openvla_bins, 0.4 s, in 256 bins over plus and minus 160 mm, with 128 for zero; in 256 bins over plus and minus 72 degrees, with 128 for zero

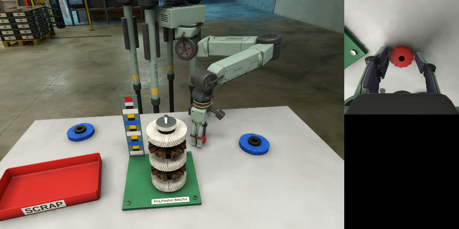R 112 90 848, 3 84 54, 48 -48 73, 59. Base. Camera 563, -3 -84 -54

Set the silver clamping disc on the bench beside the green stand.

124 89 97 128 131 130 124 128 128 128
